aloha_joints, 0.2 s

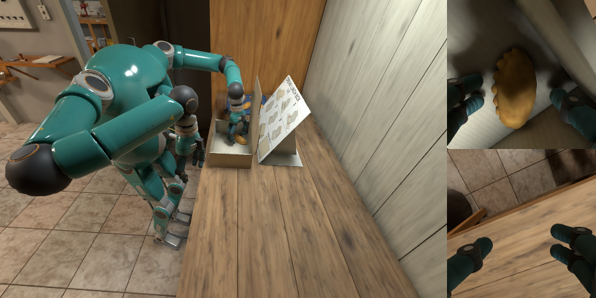R joints 58 80 -38 126 95 -98 -21, 348 -288 154, 0 0 -100, 17 99 0, 58, tips 0 -38 145, 12 37 147, -12 37 147. L joints 74 47 -70 108 71 -87 -48, 435 120 28, 12 4 -99, 54 83 10, 67, tips 0 38 146, 12 -46 147, -12 -47 147. Torso joints 487. Base. Camera 542 -701 599, -17 76 -62, 97 23 2
[1.293, 0.821, -1.226, 1.880, 1.240, -1.522, -0.836, 0.53, 0.000, 0.038, 0.146, 0.012, -0.046, 0.147, -0.012, -0.047, 0.147, 1.014, 1.397, -0.659, 2.198, 1.666, -1.719, -0.371, 0.46, 0.000, -0.038, 0.145, 0.012, 0.037, 0.147, -0.012, 0.037, 0.147, 0.487, 0.000, 0.000, 0.000]

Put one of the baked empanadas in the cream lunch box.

[1.346, 0.843, -1.184, 1.906, 1.304, -1.577, -0.828, 0.49, 0.000, 0.038, 0.146, 0.012, -0.039, 0.147, -0.012, -0.042, 0.147, 1.014, 1.399, -0.658, 2.200, 1.667, -1.718, -0.370, 0.47, 0.000, -0.038, 0.146, 0.012, 0.037, 0.147, -0.012, 0.038, 0.147, 0.488, 0.000, 0.000, 0.000]
